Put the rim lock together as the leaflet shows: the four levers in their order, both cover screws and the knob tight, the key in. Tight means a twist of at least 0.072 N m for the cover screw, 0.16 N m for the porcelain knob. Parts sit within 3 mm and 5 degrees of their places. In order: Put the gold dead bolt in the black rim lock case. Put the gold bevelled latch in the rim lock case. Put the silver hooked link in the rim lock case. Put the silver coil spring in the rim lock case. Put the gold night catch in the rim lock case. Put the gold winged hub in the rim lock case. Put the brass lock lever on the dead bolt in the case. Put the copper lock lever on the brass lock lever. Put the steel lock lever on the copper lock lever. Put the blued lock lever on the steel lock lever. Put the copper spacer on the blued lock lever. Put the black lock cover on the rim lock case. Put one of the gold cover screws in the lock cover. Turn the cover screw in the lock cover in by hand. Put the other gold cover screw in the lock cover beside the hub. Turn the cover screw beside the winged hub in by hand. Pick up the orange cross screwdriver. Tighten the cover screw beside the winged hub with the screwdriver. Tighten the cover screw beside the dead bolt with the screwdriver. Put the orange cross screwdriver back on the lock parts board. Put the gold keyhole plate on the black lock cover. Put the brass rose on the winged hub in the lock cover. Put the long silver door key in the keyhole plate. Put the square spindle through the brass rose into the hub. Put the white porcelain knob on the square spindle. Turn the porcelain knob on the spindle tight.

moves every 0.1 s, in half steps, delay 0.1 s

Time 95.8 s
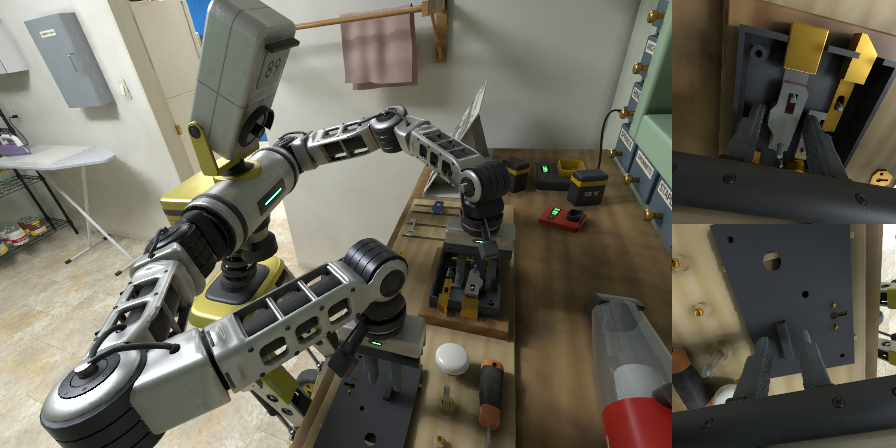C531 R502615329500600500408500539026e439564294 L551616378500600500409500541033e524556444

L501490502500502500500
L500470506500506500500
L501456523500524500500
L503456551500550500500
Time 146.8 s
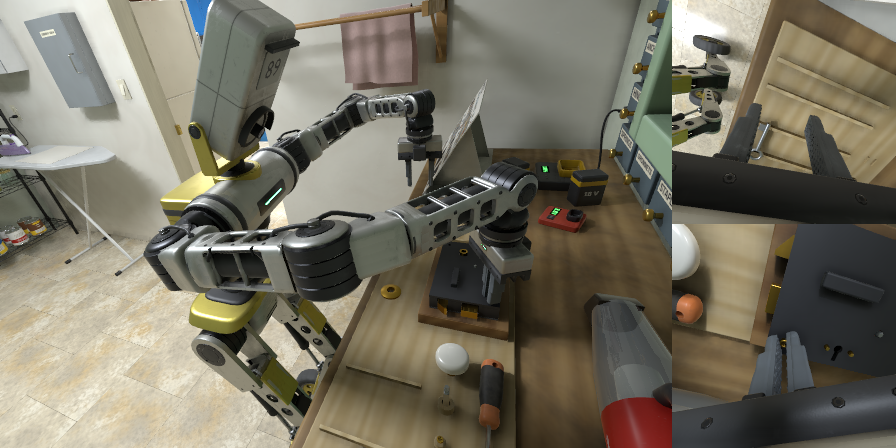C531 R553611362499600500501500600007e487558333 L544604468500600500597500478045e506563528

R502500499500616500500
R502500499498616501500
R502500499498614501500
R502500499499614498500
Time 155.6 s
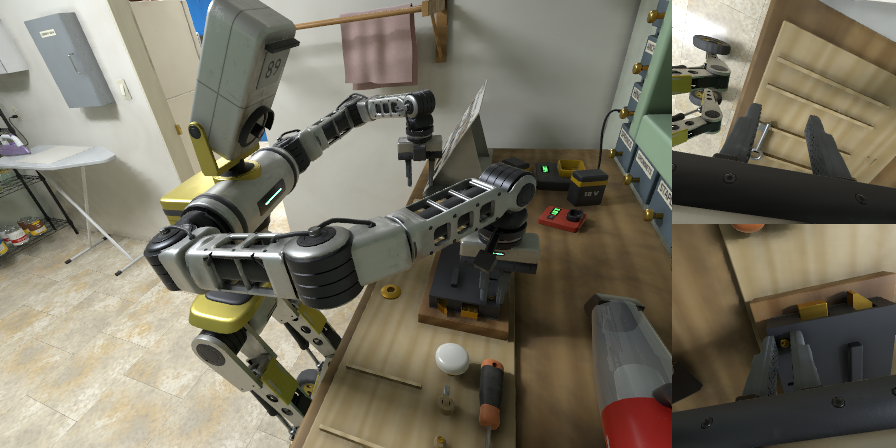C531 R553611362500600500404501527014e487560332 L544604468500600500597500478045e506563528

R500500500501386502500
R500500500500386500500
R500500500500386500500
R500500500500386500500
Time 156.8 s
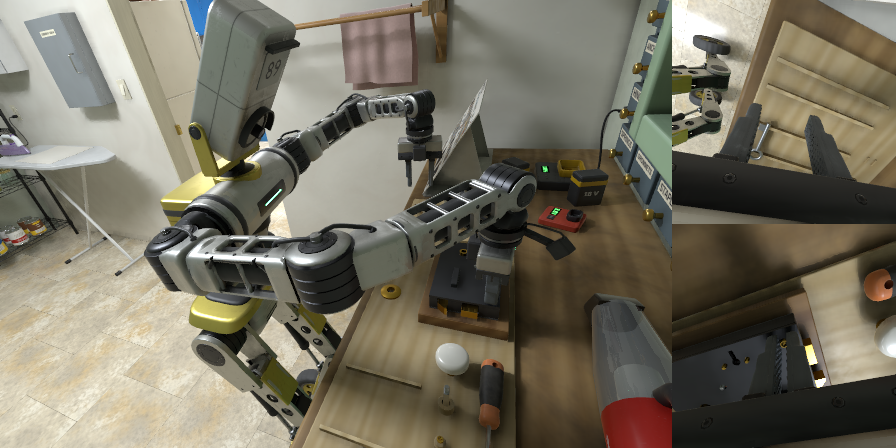C531 R553611362500600500442500418007e487562332 L544604468500600500598500478045e506564528

R500500500500614500500
R500500500500614500500
R500500500500614500500
R500500500500614500500
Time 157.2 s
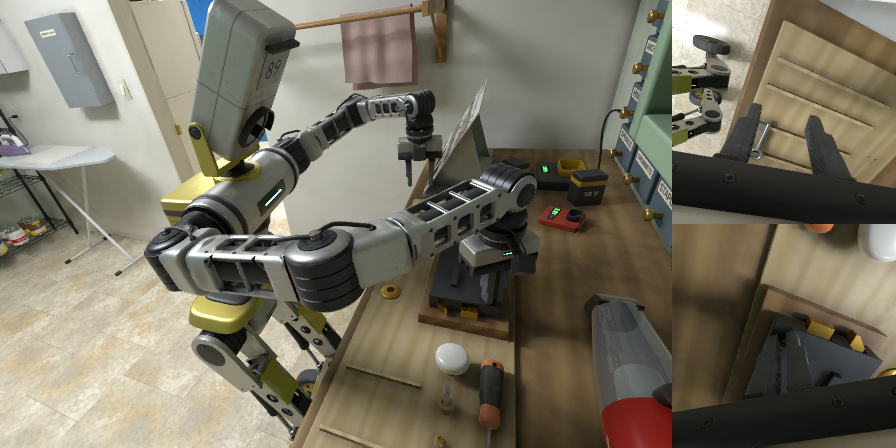C531 R553611362500600500400500491007e487561332 L544604468500600500597500478045e506563528

R500500500500614500500
R500500500500612500500
R502500499500612500500e499488503
R502500499500614500500
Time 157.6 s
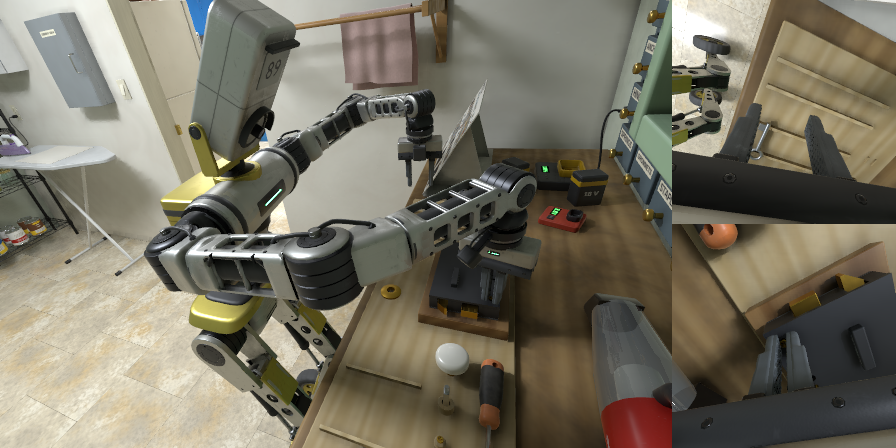C531 R553611362500600500428500569007e487560332 L544604468500600500597500478045e506563528

R502500499500614500500
R502500499500614500500
R502500499498614501500
R502500499498614501500
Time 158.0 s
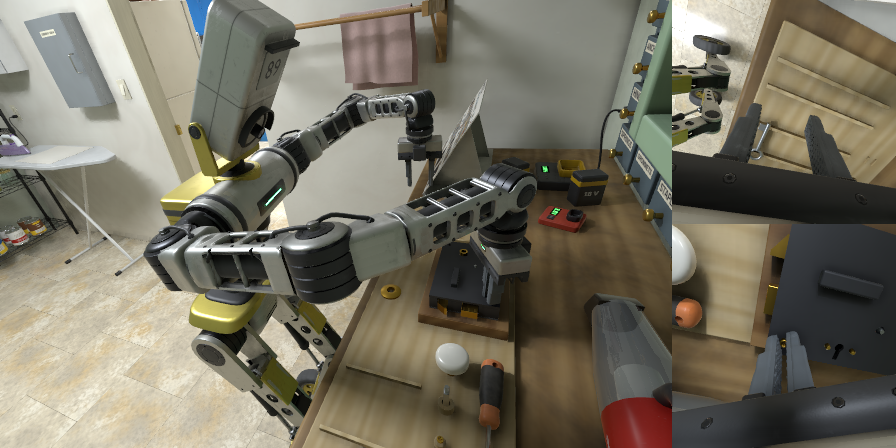C531 R553612362500600500505500600007e487558333 L544604468500600500597500478045e506563528

R502500499499614498500
R502500499499614498500
R502500499500614500500
R502500499500614500500
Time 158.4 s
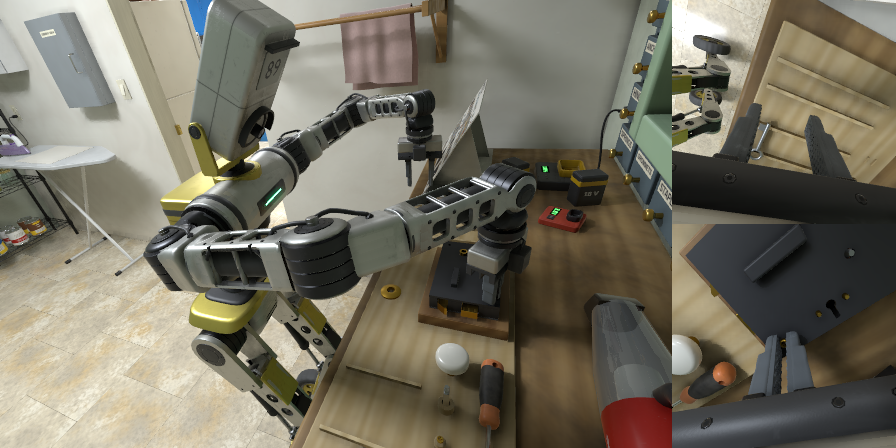C531 R553612362500600500579500561007e487557333 L544604468500600500598500478045e506563528

R502500499500614500500e500488504
R502500499498614501500
R502500499498614501500
R502500499500614500500
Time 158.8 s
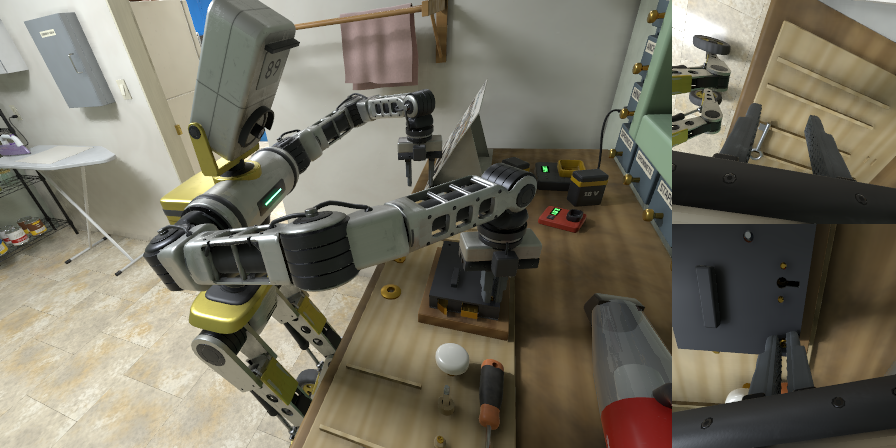C531 R553612362500600500598500480007e487555334 L544604468500600500598500478045e506563528

R499502498500606500515
R499502498500566500507
R500502500500524500500
hold
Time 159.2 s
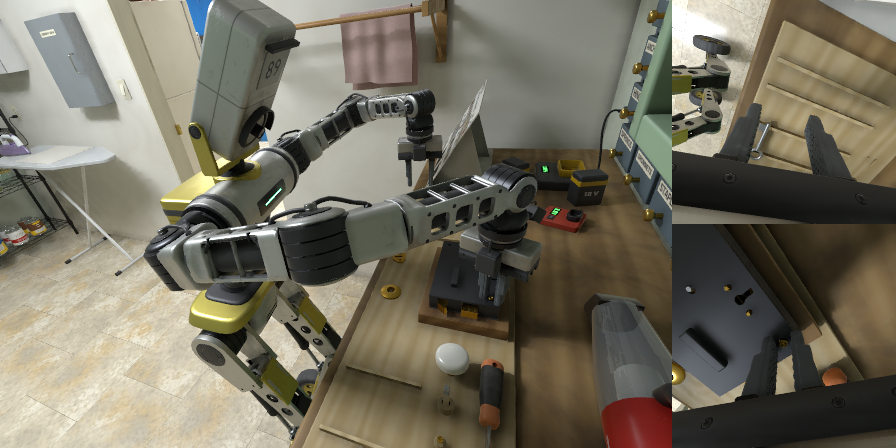C531 R553612362500600500569500427014e487553334 L544604468500600500597500478045e506563528

hold
hold
R499484498500498500500
R498472494500492500500
R490476485500472500500
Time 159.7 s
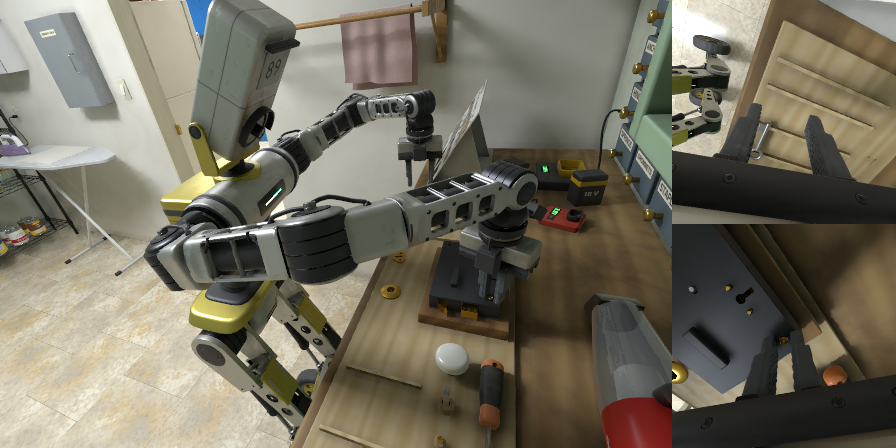C531 R553609362500600500569500428014e486553334 L544604468500600500598500478045e506563528

R480488471500448500500
R473496459500426500500
R467498453500410500508
R465500449500404500500e463498450
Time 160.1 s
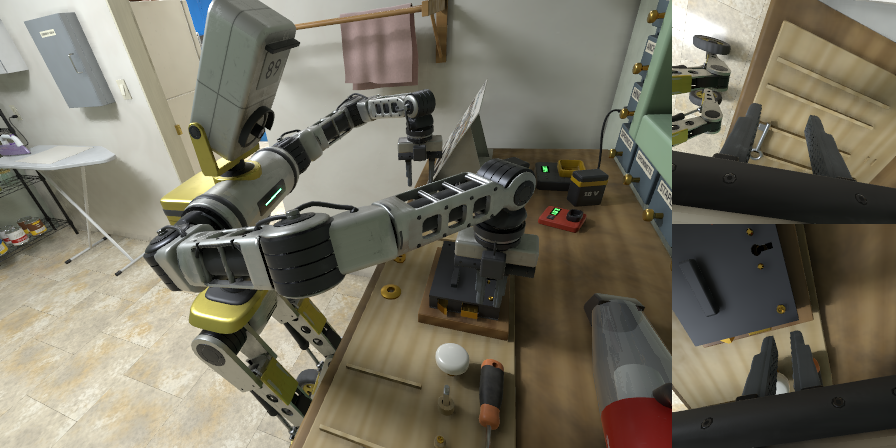C531 R548607355500600500594500465019e483552328 L544604468500600500597500478045e506563528

R464500447500404500500
R464500447500404500500
R464502447500402500500
R465500449500402500500
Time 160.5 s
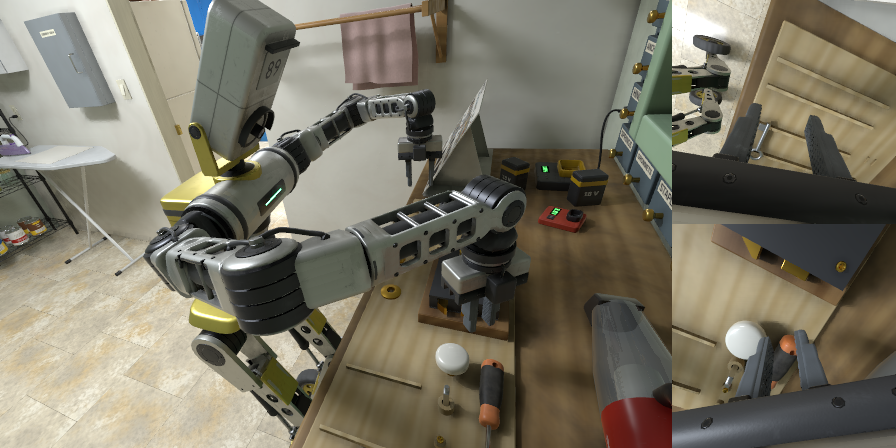C531 R540607343501600500593499536022e474552317 L544604468500600500597500478045e506563528

R465500449498404501500
R465500449498404501500
R464500447501402502500
R464500447501402502500
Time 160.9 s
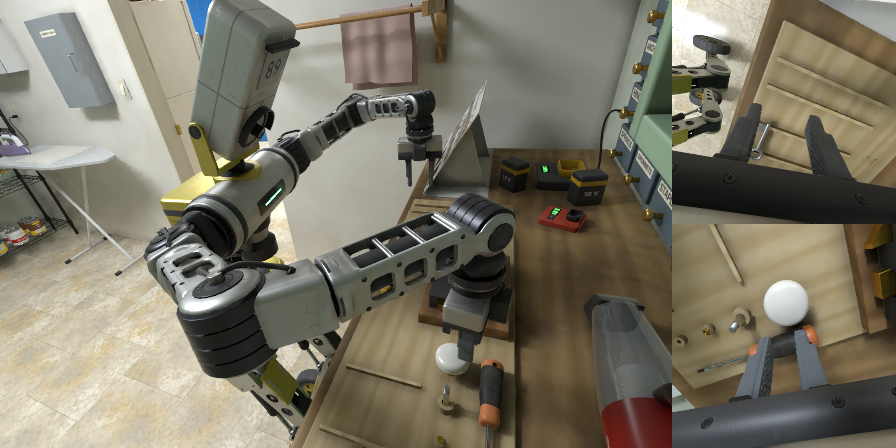C531 R533607332501600500545500589022e466555309 L544604468500600500598500478045e506563528

R465502449500404500500e457504472
R463502450500404500500e457506474
R465504449500404500500e460514475
R465520449500404500500e458518476
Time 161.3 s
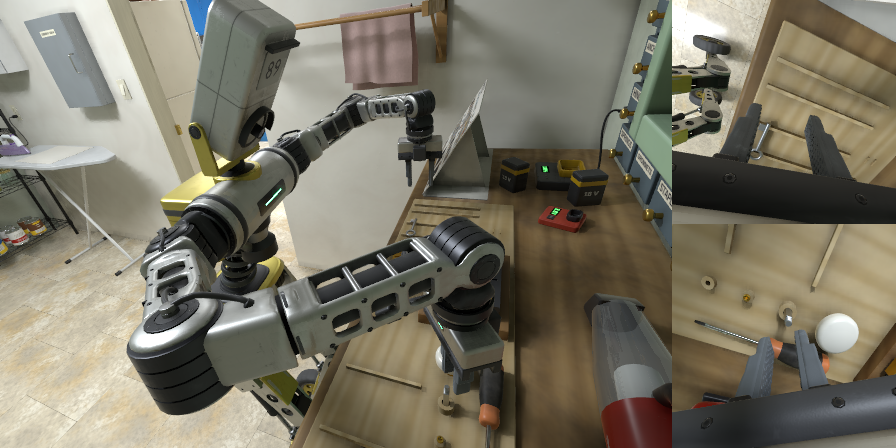C531 R525607321500600500474500596022e456557302 L544604468500600500598500478045e506563528

R468536452500410500500
R475538465500432500500
R484530476500456500500
R492516490498478501500
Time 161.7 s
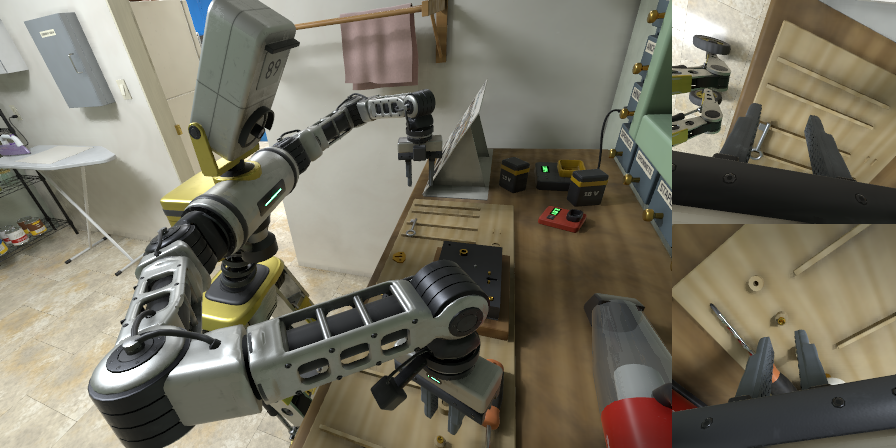C531 R518614312501600500425500566022e448562298 L544604467500600500597500478045e506563528

hold
R500500500
hold
R499500498500502500500
R500504500500514500500
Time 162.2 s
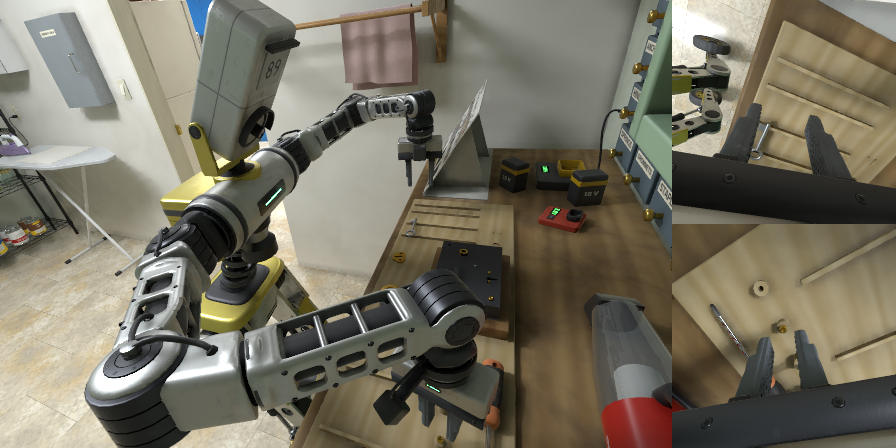C531 R518615311500600500421500561022e447563297 L544604468500600500598500478045e506563528

R500510500500528500500
R500518500500534500500
R499524498500534500500
R500526500500526500500
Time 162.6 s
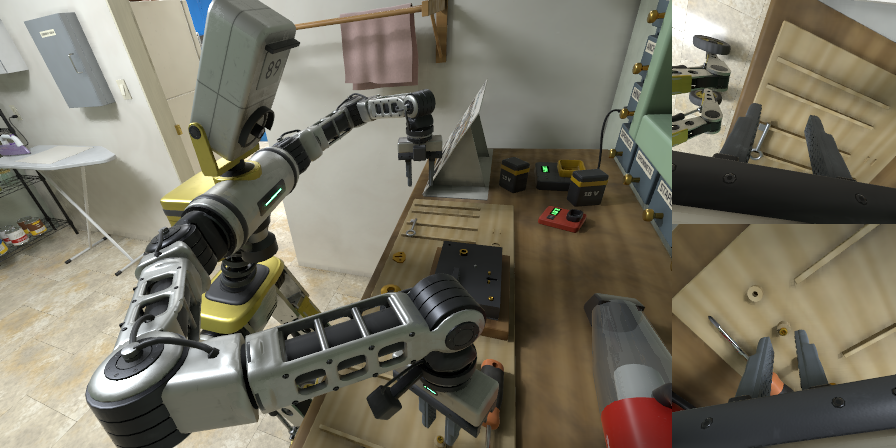C531 R518618311500600500433500574022e447563297 L544604468500600500597500478045e506563528

R500526500502516499500
R500520500502508499500
R500512500
hold
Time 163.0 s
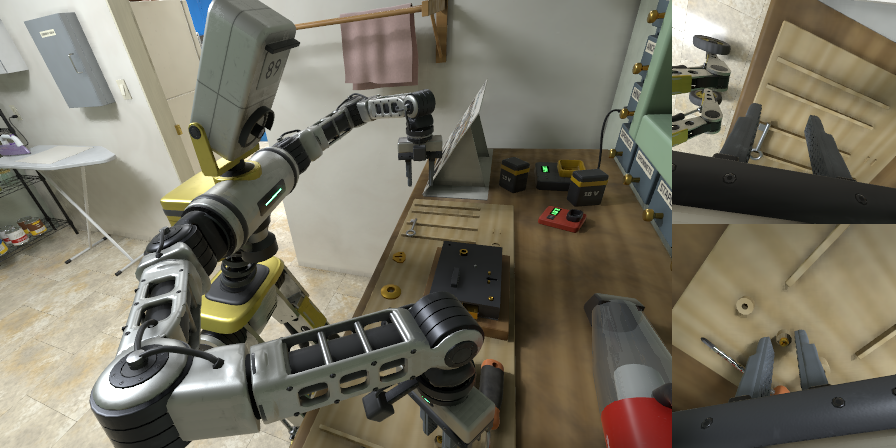C531 R518623311500600500444500583022e447565297 L544604468500600500597500478045e506563528

hold
R500500500500500500477
hold
hold
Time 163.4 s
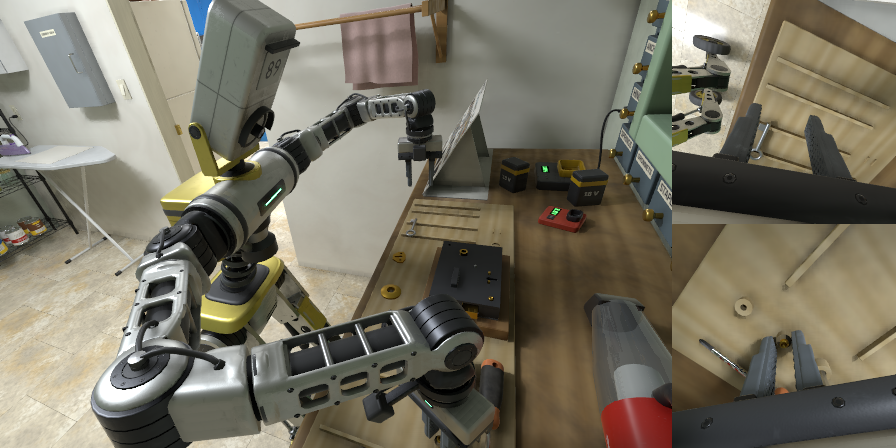C531 R518623311500600500444500583007e447566297 L544604468500600500597500478045e506563528

hold
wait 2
R501482502500498500500
R502462506500494500500
R508434527500476500500
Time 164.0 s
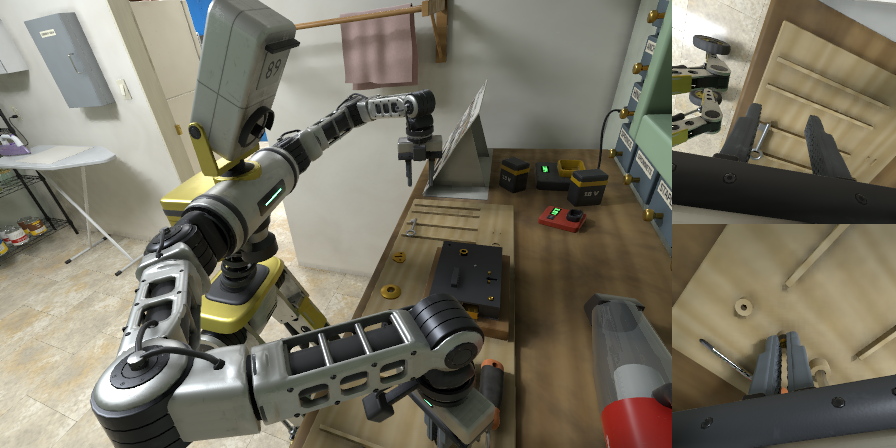C531 R518622311500600500444500583007e447565297 L544604467500600500597500478045e506563528

R516418552498456501500
R525424580498432501500e545458527
R531446602501414502500
R534472609501408502500
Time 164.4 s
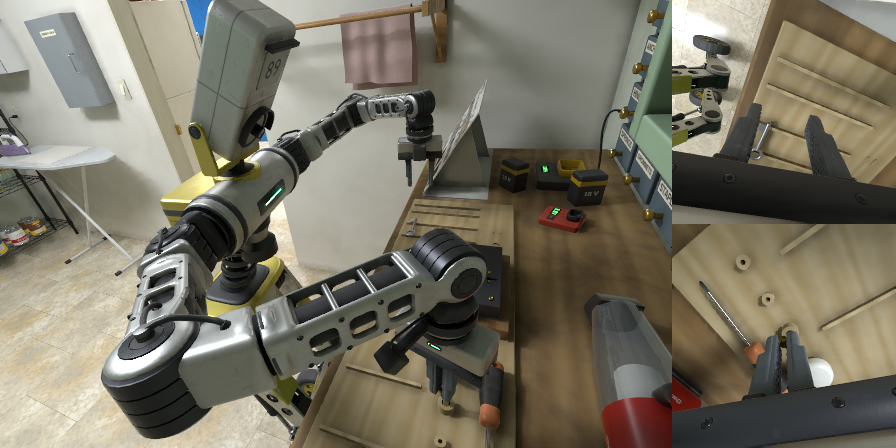C531 R521607321500600500420501560007e453558300 L544604468500600500598500478045e506563528

R532492610500406500500
R532500610502406499500
R534500609502406499500
R534500609502406499500
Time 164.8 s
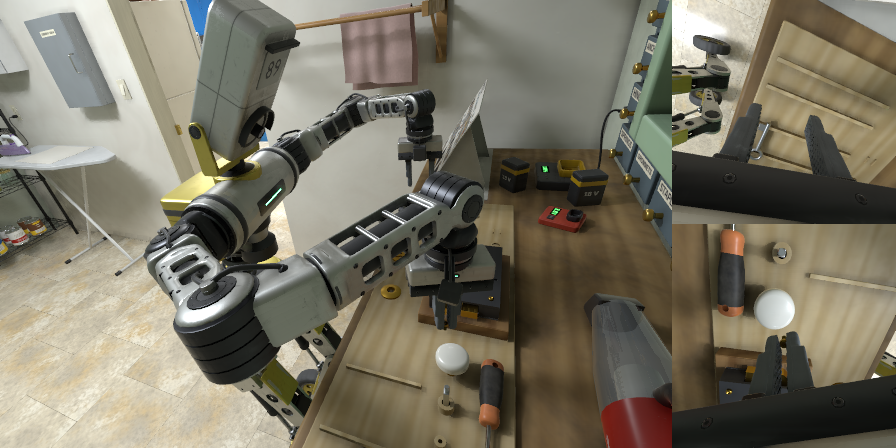C531 R529603346500600500400500493007e467556309 L544604468500600500597500478045e506563528

R534502609500404500500
R534500609500404500500e560494576
R533500612502406499500
R533500612502406499500
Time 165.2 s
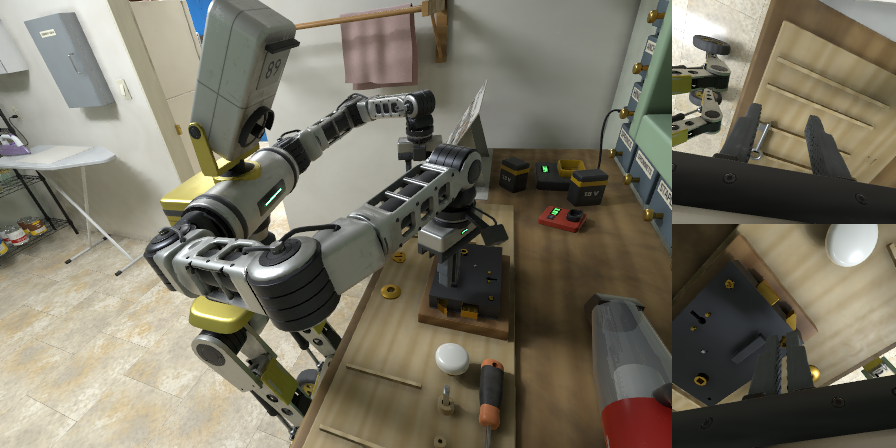C531 R536603370499600500430499429007e481556324 L544604468500600500597500478045e506563528

R534502609500406500500
R533504605500408500500
R530510600502414499500
R523518575501434497500
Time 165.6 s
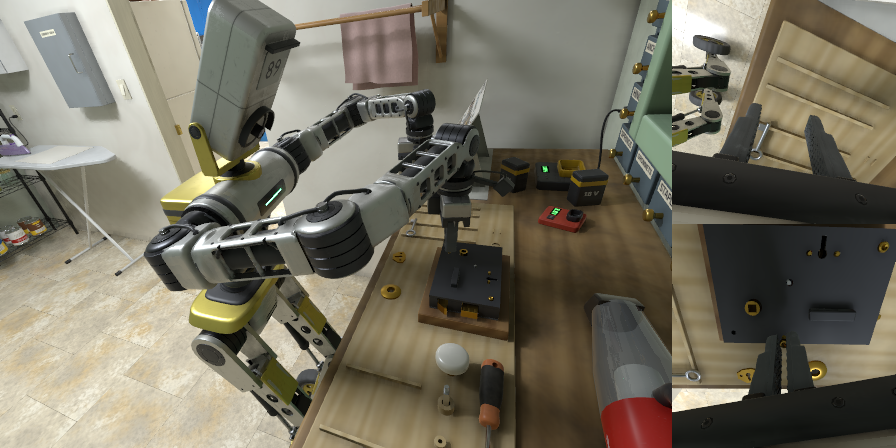C531 R543603391499600500484500401007e492557345 L544604468500600500597500478045e506563528

R514522548501456497500
R508514520500478500500
R502506506500494500500
hold
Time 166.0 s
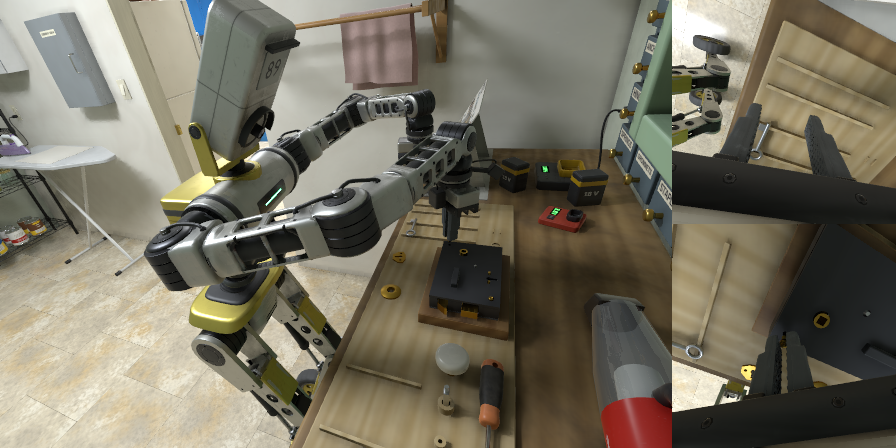C531 R547607406499600500529500404007e495560357 L544604468500600500597500478045e506563528

hold
hold
R499504498
R499506498
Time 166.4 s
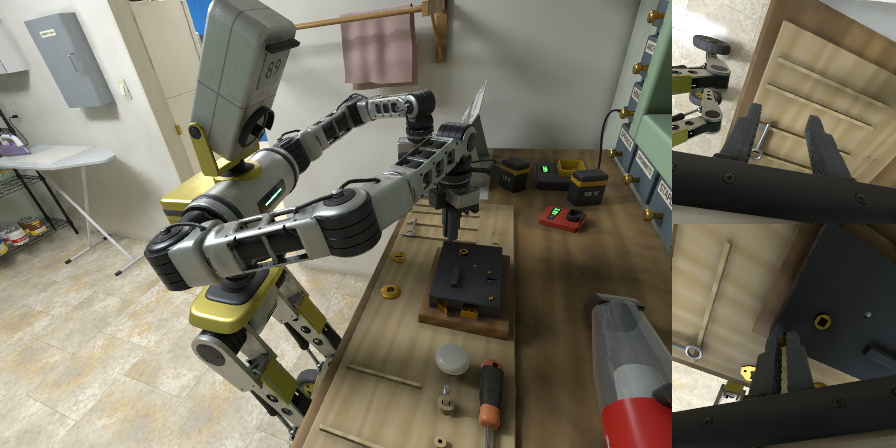C531 R547607406500600500529500404007e495560357 L544604468500600500597500478045e506563528

R499506498
hold
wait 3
R502500499
R502504499
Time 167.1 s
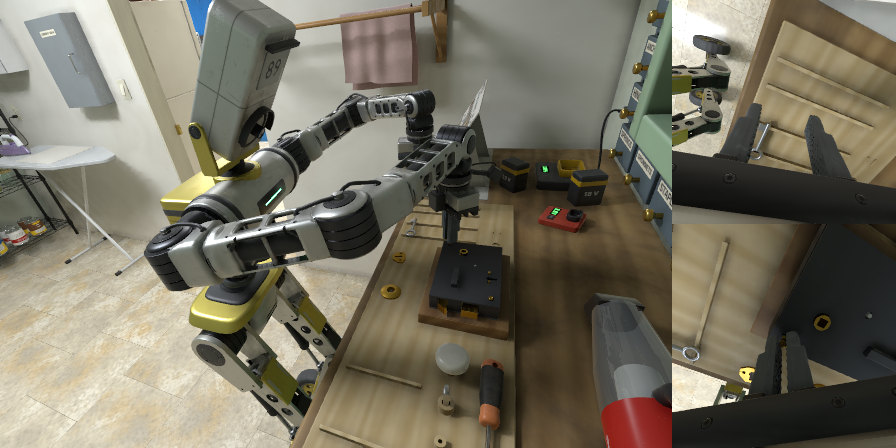C531 R547608405500600500529500404007e495560356 L544604468500600500598500478045e506563528

R500508500
R500510500
R502510499
R500508500
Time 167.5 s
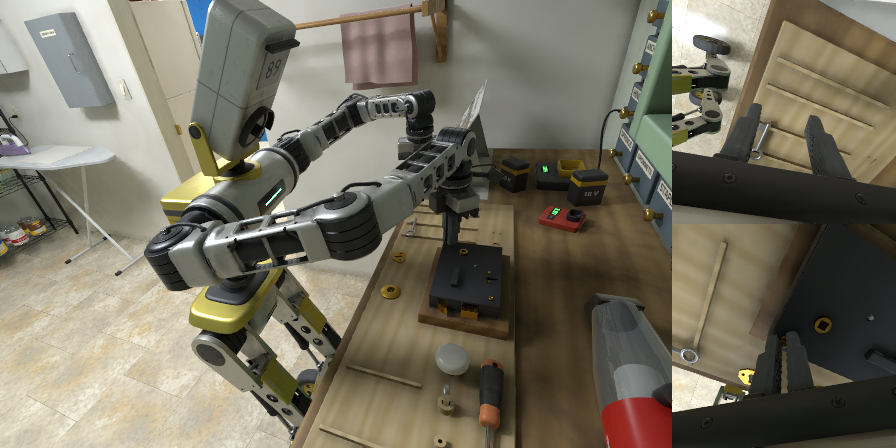C531 R547610405500600500529500404007e495561356 L544604468500600500598500478045e506563528

R502504499499500498500
hold
hold
R500500500500546500500
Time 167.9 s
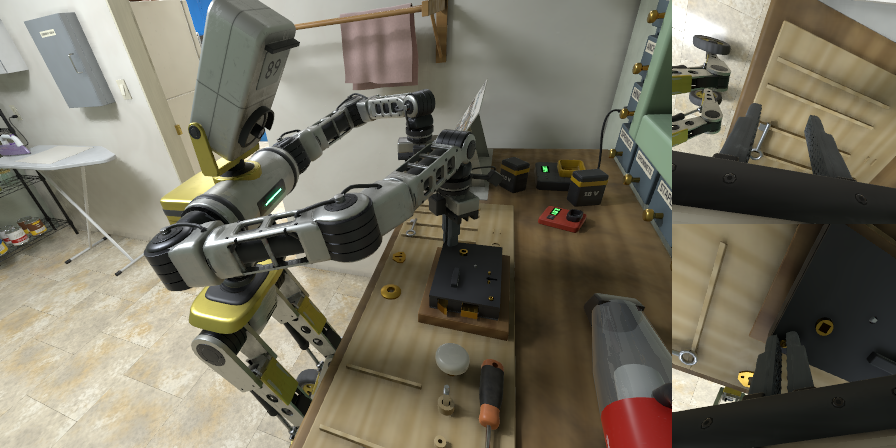C531 R547611405500600500529500404007e495562356 L544604468500600500597500478045e506563528

R500500500500594500500
R500500500500610500500
R500500500500610500500
R500500500500610500500
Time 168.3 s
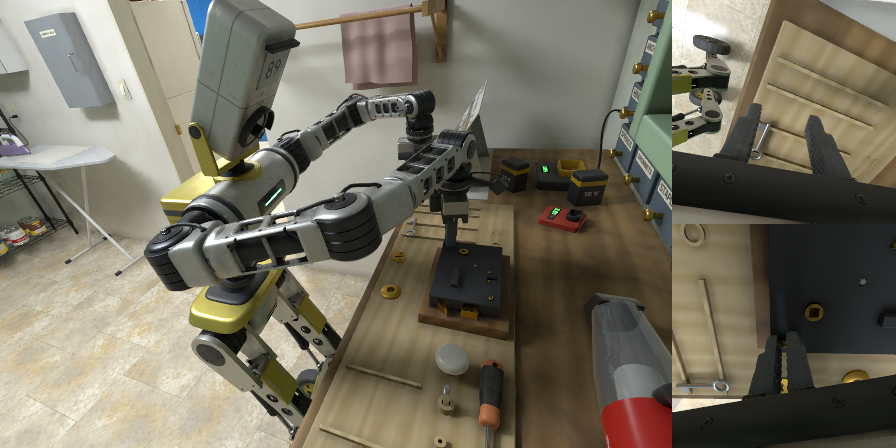C531 R547611405500600500474500403007e495561356 L544604468500600500597500478045e506563528

R500500500500610500500
R500500500500610500500
R501500502500610500500
R501500502500610500500
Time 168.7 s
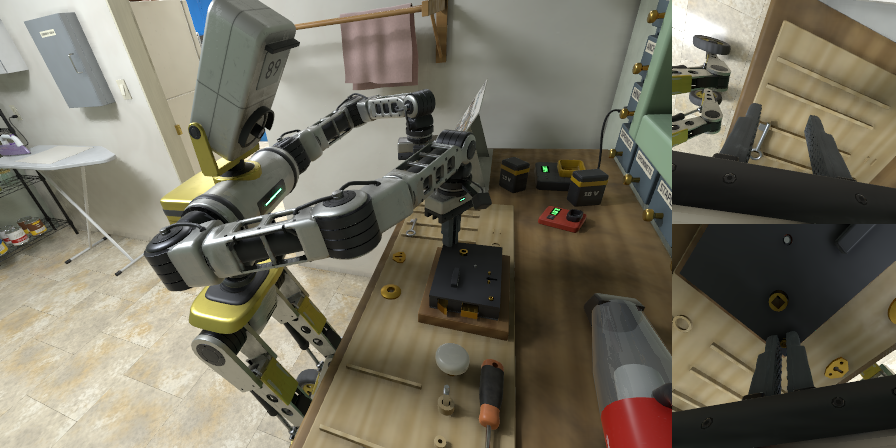C531 R547611405500600500411500454007e495560356 L544604468500600500597500478045e506563528

R501500502499610498500e499488503
R501500502499612498500
R501500502500612500500
R503500501500610500500
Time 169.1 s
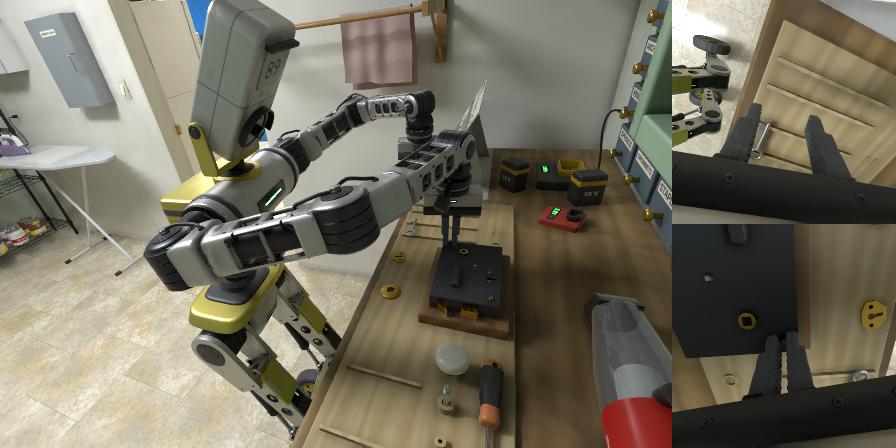C531 R547611405500600500406500535007e494558356 L544604467500600500597500478045e506563528

R503500501500610500500
R503500501499612498500
R503500501499612498500
R503500501500610500500e498486505
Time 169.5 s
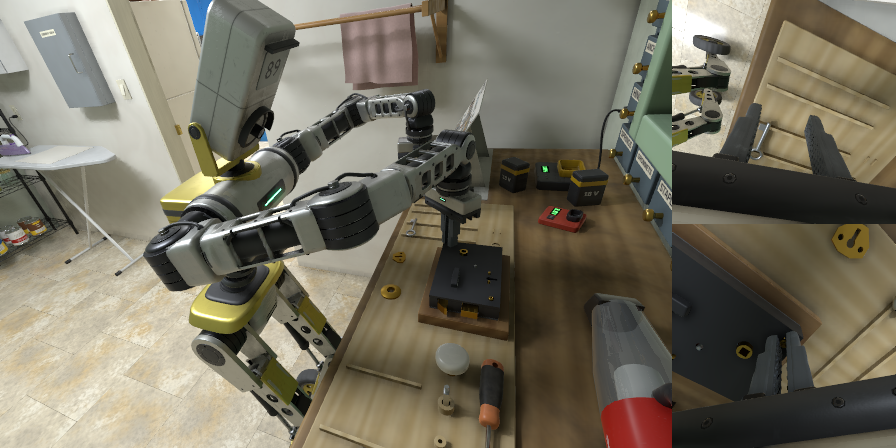C531 R547611405500600500464500593007e494556356 L544604468500600500598500478045e506563528

R503500501500610500500
R503500501499612498500
R502500499499612498500
R502500499499610498500
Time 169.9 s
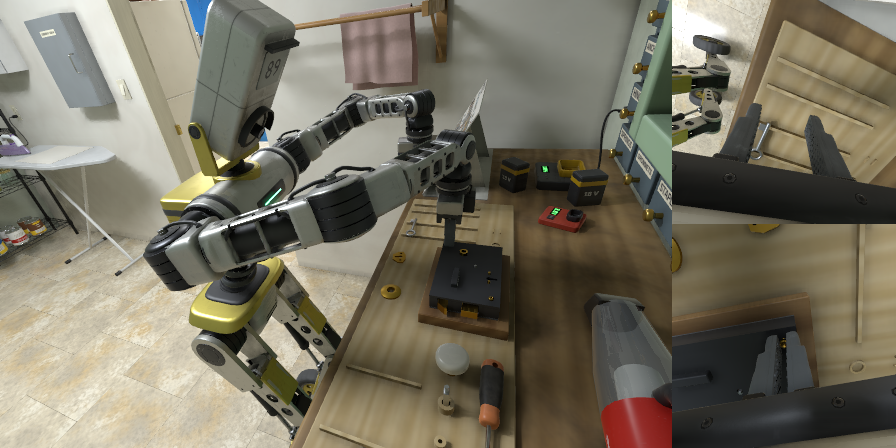C531 R547611405500600500545500589007e494554357 L544604467500600500597500478045e506563528

R502500499500610500500
R502500499500610500500
R502500499500612500500
R502500499500612500500
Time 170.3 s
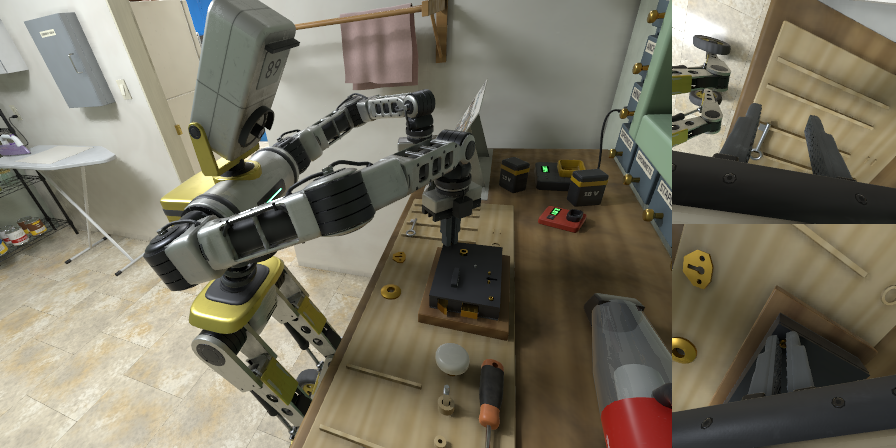C531 R547611405500600500593500536007e493551358 L544604468500600500597500478045e506563528

R502500499500602500500
R501500497500564500500
hold
hold
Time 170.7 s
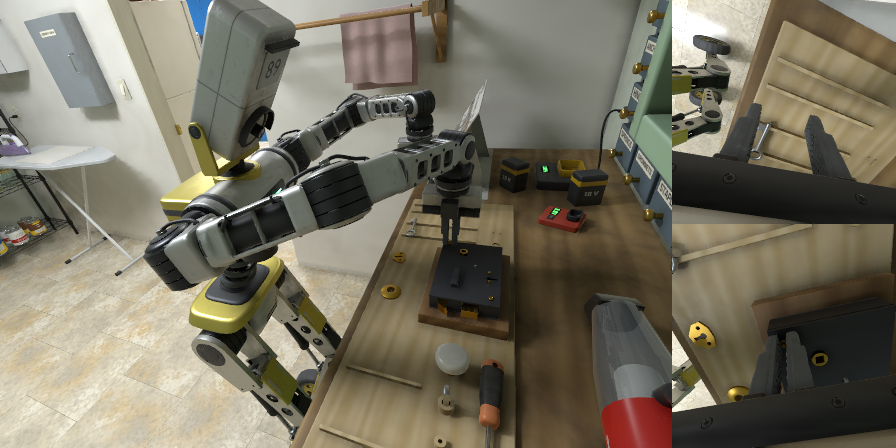C531 R547611405500600500592500461007e492549359 L544604468500600500598500478045e506563528

hold
R501500497498452501514
R501500497498404501507
R500502500500386500500
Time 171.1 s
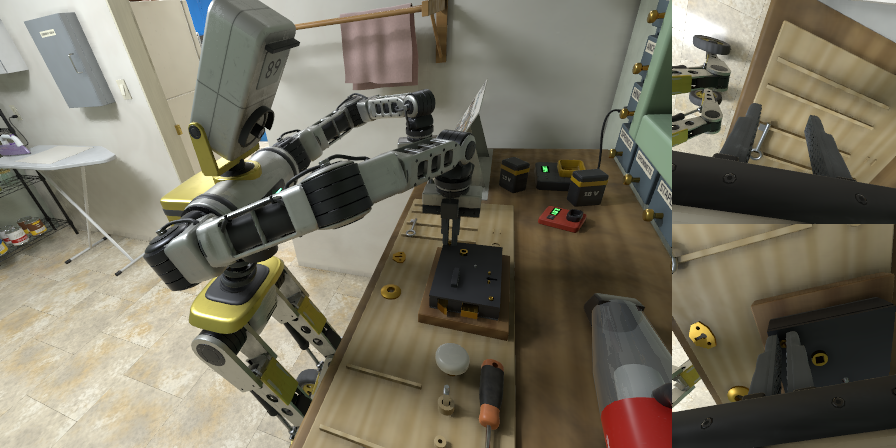C531 R547611405500600500595500470013e493550358 L544604468500600500598500478045e506563528

R498500501500386500500
R498500501500386500500
R500500500500386500500
R500500500500386500500
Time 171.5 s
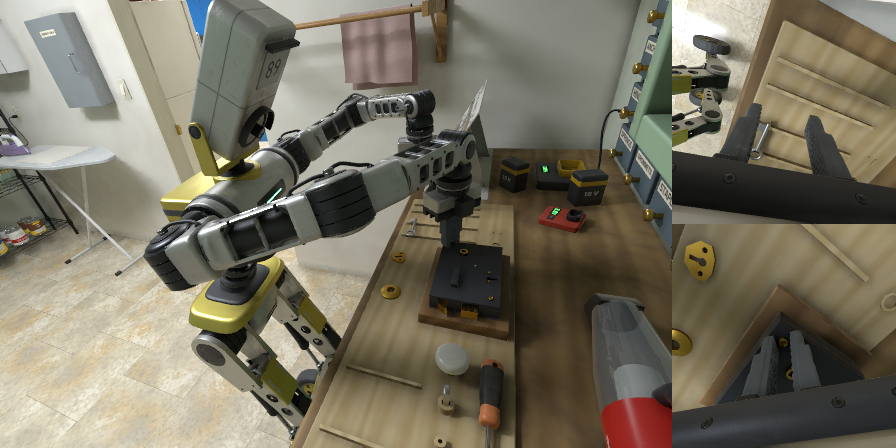C531 R547611405500600500585500553014e493553357 L544604468500600500597500478045e506563528

R500500500500386500500
R500500500500384500500e502506499
R500500500500386500500
R500500500500386500500
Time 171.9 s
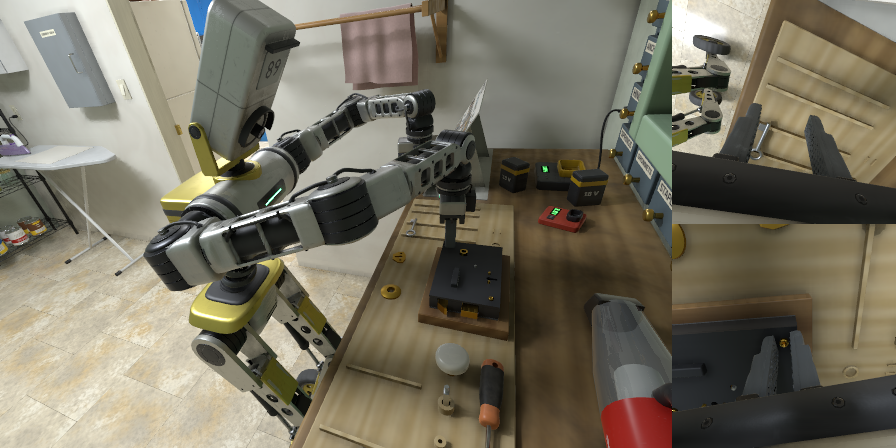C531 R547611405500600500515500599014e494555357 L544604468500600500597500478045e506563528

R500500500500386500500
R500500500502386499500
R500500500500386500500
R500500500500386500500
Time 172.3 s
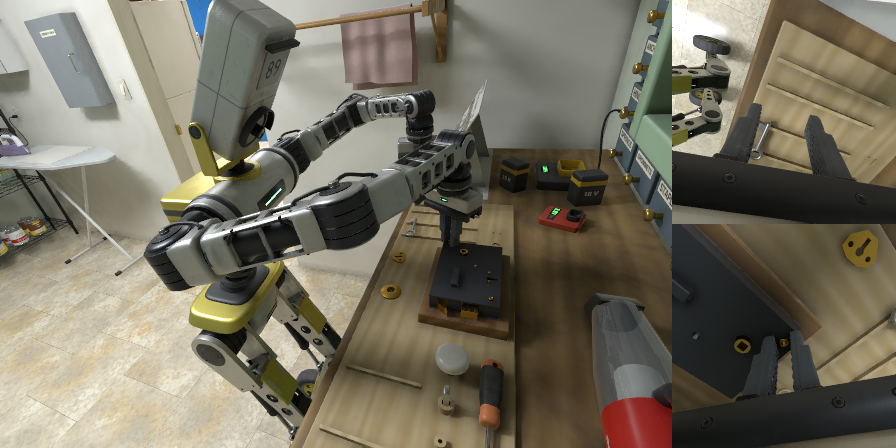C531 R547611405500600500435500576014e494557356 L544604468500600500598500478045e506563528

R501502502500386500500
R500502500500386500500
R500500500500386500500
R500500500500386500500
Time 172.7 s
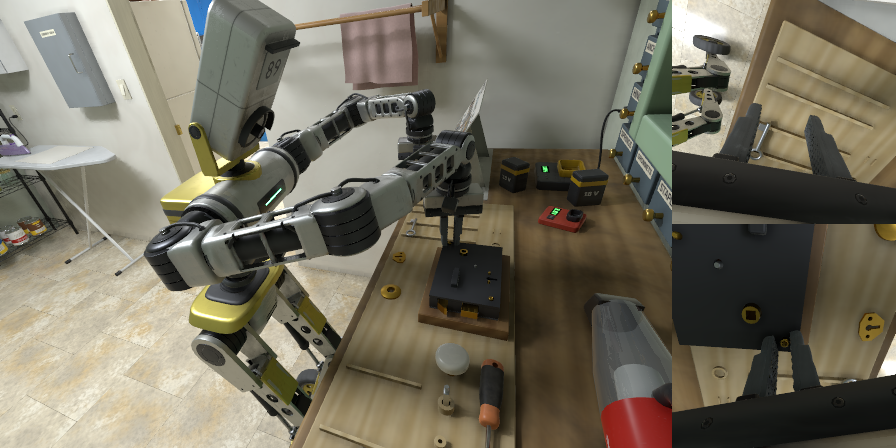C531 R547611405500600500401500510014e495559356 L544604468500600500597500478045e506563528

R500500500500384500500
R500500500500384500500
R500500500500386500500
R500500500500386500500
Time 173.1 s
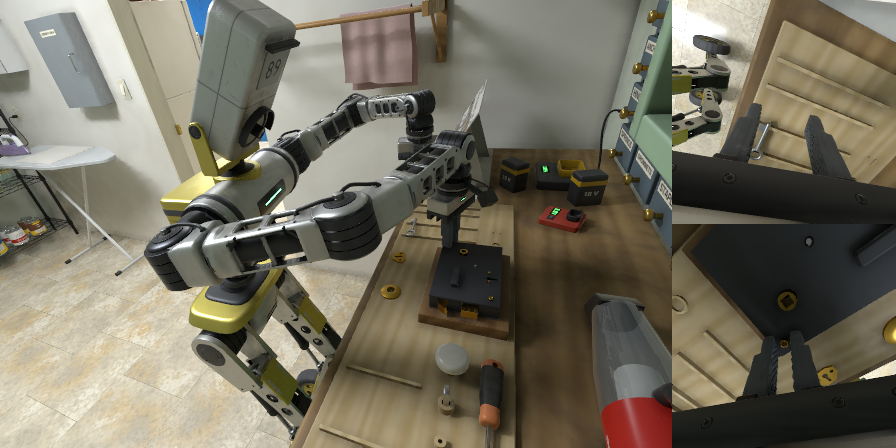C531 R547611405500600500428500431014e495561355 L544604468500600500597500478045e506563528

R500500500500386500500
R500500500500386500500
R500500500500402500486
R500500500500482500500
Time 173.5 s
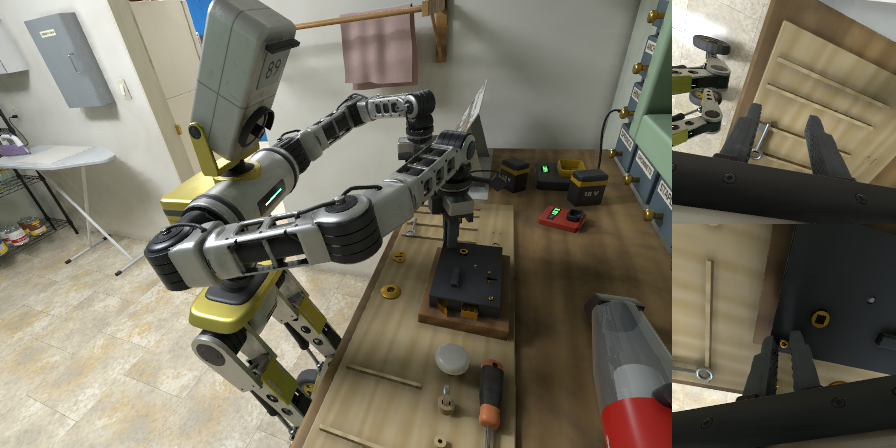C531 R547611405500600501517501401014e495562355 L544604468500600500597500478045e506563528

R500500500498568501500
R500500500498608501500
R500500500500616500500e497488499
R500500500500616500500
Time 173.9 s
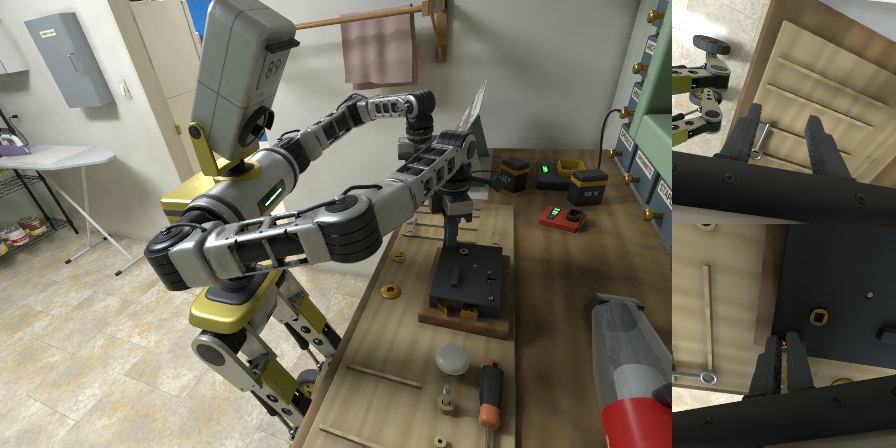C531 R547611405500600500500500400007e495562356 L544604468500600500597500478045e506563528

R500500500500616500500
R500500500500616500500
R500500500500616500500
R500500500500614500500
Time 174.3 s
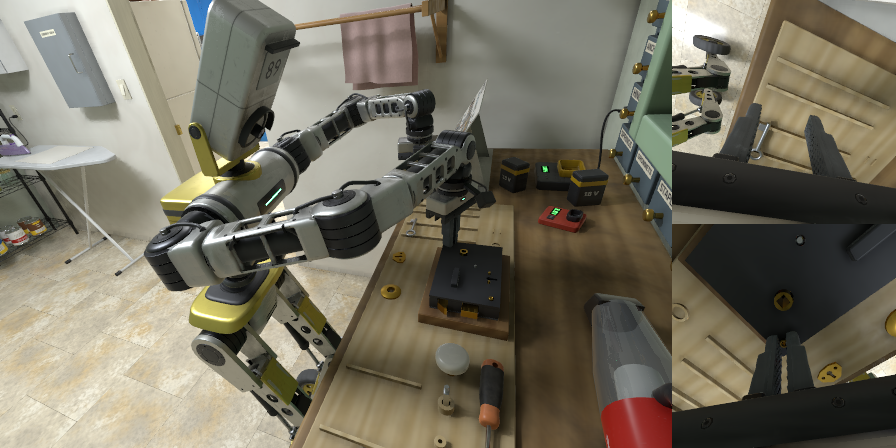C531 R547611405500600500417500445007e495560356 L544604468500600500598500478045e506563528

R501500502500614500500
R501500502500616500500
R503500501500616500500
R503500501500616500500
